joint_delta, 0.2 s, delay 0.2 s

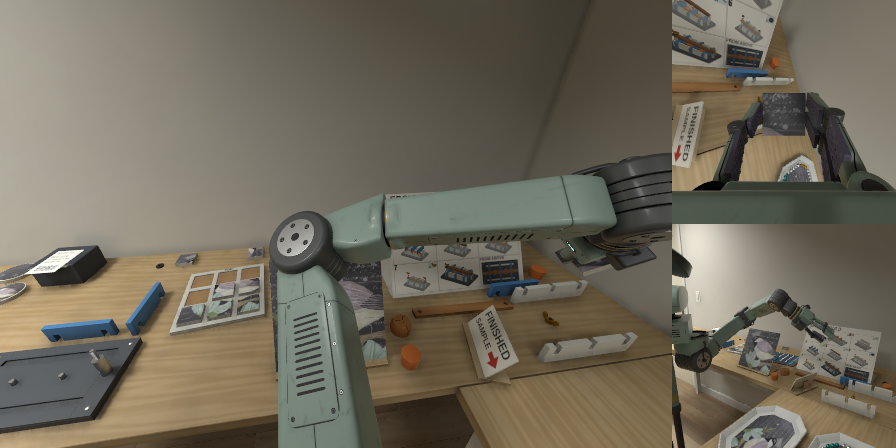R joints -45 108 60 117 105 80 -111, 749 -184 288, 76 -26 -60, 22 -76 61, 55. Torso joints 619. Base. Camera 237 42 526, 78 41 -47, 46 -89 0

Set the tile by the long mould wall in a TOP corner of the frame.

R498498499502501499500491 B500505505
